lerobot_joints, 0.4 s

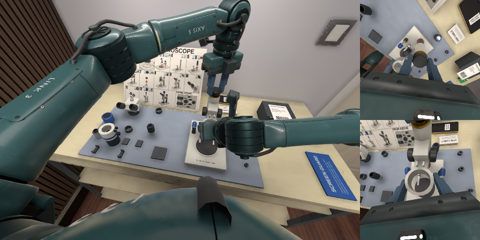R joints 85 31 -96 132 -144 85 -89, 425 -37 995, 69 18 -71, 25 -97 0, 66. L joints 98 -2 -86 54 -85 99 -90, 532 -38 1074, -2 1 -100, 54 -84 -1, 36. Torso joints 415. Base. Head 10 46. Camera 109 14 1344, 68 12 -72, 17 -99 0
{"right_j1.pos": 85.2, "right_j2.pos": 30.9, "right_j3.pos": -96.3, "right_j4.pos": 132.3, "right_j5.pos": -144.3, "right_j6.pos": 85.4, "right_j7.pos": -89.1, "right_grip.pos": 60, "left_j1.pos": 98.5, "left_j2.pos": -2.2, "left_j3.pos": -85.5, "left_j4.pos": 53.8, "left_j5.pos": -85.0, "left_j6.pos": 99.2, "left_j7.pos": -90.4, "left_grip.pos": 33, "t1.pos": 414.7, "forward.pos": 0.0, "left.pos": 0.0, "turn_left.pos": 0.0, "pan.pos": 9.9, "tilt.pos": 45.9}

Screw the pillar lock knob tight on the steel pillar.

{"right_j1.pos": 85.2, "right_j2.pos": 30.9, "right_j3.pos": -96.3, "right_j4.pos": 132.3, "right_j5.pos": -144.3, "right_j6.pos": 85.4, "right_j7.pos": -89.1, "right_grip.pos": 60, "left_j1.pos": 98.5, "left_j2.pos": -2.2, "left_j3.pos": -85.5, "left_j4.pos": 53.8, "left_j5.pos": -85.0, "left_j6.pos": 99.2, "left_j7.pos": -90.3, "left_grip.pos": 49, "t1.pos": 414.7, "forward.pos": -0.1, "left.pos": 0.0, "turn_left.pos": 0.0, "pan.pos": 9.8, "tilt.pos": 45.9}
